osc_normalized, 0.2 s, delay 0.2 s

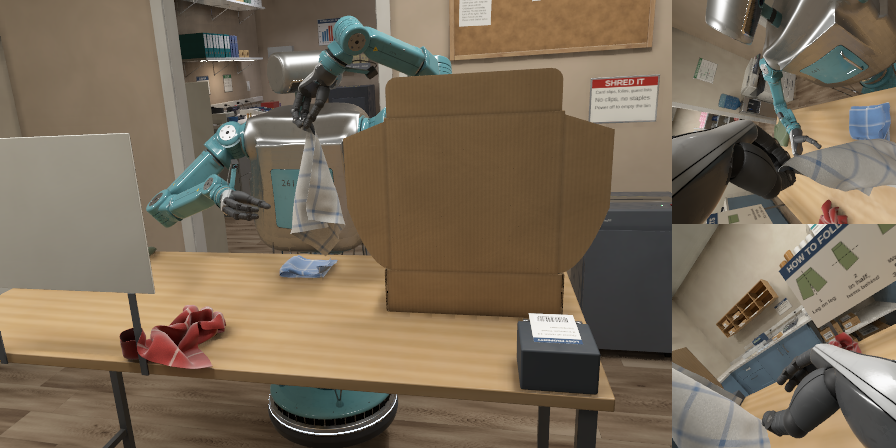R 483 0 209, 14 97 -18, 99 -14 0, 40, tips 15 19 124, 21 74 125, 4 74 125. L 482 139 414, 39 -19 -90, 53 85 5, 0, tips 14 -43 122, 21 -54 124, 4 -54 124. Base. Camera 1746 559 536, -93 -27 -27, -26 96 -7

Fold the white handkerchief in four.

[0.000, 0.000, 0.000, 0.000, 0.000, 0.000, 0.16, 0.000, 0.000, 0.000, 0.000, 0.000, 0.000, 0.000, 0.000, 0.000, -0.020, -0.010, -0.001, 0.025, 0.095, -0.077, 1.00, 0.000, 0.000, 0.000, 0.000, 0.000, 0.000, 0.000, 0.000, 0.000, 0.000, 0.000, 0.000]
